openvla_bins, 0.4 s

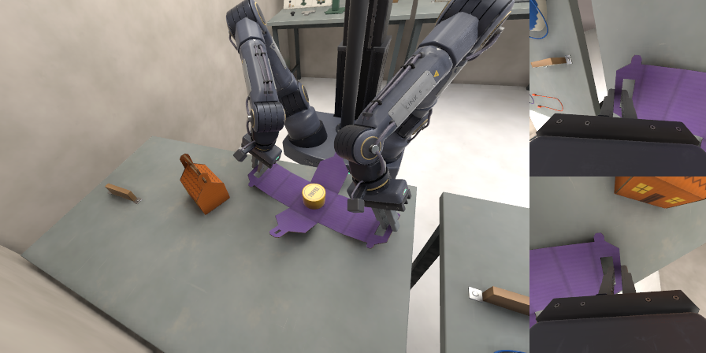R -22 -33 764, -13 49 86, -77 -60 22, 12. L 288 110 550, 49 77 41, -62 -2 79, 12. Base. Camera 570, -16 -67 -72

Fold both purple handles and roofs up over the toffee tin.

132 123 116 150 105 143 16 117 115 124 100 157 107 17 128 128 128
